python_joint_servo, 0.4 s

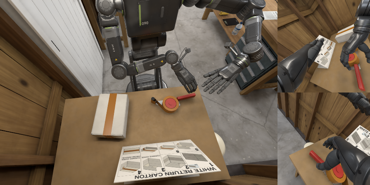R joints 38 3 -77 105 1 -74 67, 353 182 147, 10 29 -95, 90 38 21, 73, tips 15 3 124, 21 90 125, 4 91 125, -13 91 122, -28 92 108. L joints 51 72 -58 105 127 -42 -60, 440 231 267, 18 -38 -91, -38 82 -42, 30, tips 56 -104 75, 27 -144 97, 5 -153 102, -18 -145 97, -40 -123 85. Torso joints 389. Base. Camera 714 -175 874, -45 5 -89, 19 98 -4
right.servo_j([0.663, 0.055, -1.337, 1.824, 0.022, -1.283, 1.168])
right.gripper.move(0.073)
right.move_thumb(0.015, 0.003, 0.124)
right.move_index(0.021, 0.090, 0.125)
right.move_middle(0.004, 0.091, 0.125)
right.move_ring(-0.013, 0.091, 0.122)
right.move_little(-0.028, 0.092, 0.108)
left.servo_j([0.882, 1.255, -1.019, 1.831, 2.213, -0.727, -1.040])
left.gripper.move(0.030)
left.move_thumb(0.056, -0.104, 0.075)
left.move_index(0.027, -0.144, 0.097)
left.move_middle(0.005, -0.153, 0.102)
left.move_ring(-0.018, -0.145, 0.097)
left.move_little(-0.040, -0.123, 0.085)
torso.move(0.389)
base.move(0.000, 0.000, 0.000)

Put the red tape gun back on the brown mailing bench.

finish()
